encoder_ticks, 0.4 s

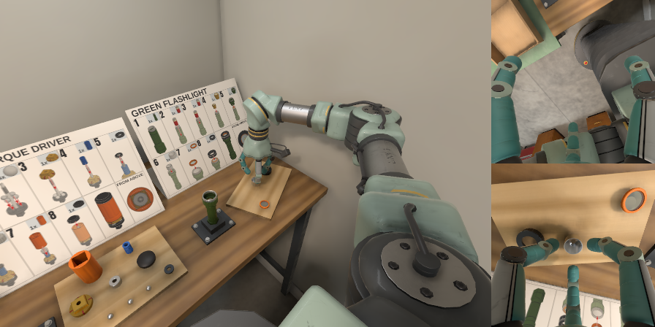R joints 78 68 -84 84 -126 102 86, 482 -496 59, 0 0 -100, 20 98 0, 45, tips 0 -31 147, 27 15 147, -26 15 147. L joints 116 43 -59 133 -92 137 -38, 248 191 366, 0 0 -100, 0 -100 0, 142, tips 0 82 147, 71 -41 147, -71 -41 147. Torso joints 412. Base. Head -44 39. Camera 87 -61 578, 56 -54 -63, -70 -72 0
2937,2818,1095,3001,619,3206,3025,45,0,-31,147,27,15,147,-26,15,147,3372,2539,1379,3565,1002,3612,1618,142,0,82,147,71,-41,147,-71,-41,147,412,0,0,2048,1546,2490

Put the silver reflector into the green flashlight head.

2916,2814,1098,2997,623,3184,3036,45,0,-31,147,26,15,147,-26,15,147,3372,2539,1379,3564,1002,3612,1618,142,0,82,147,71,-41,147,-71,-41,147,412,0,0,2048,1546,2490
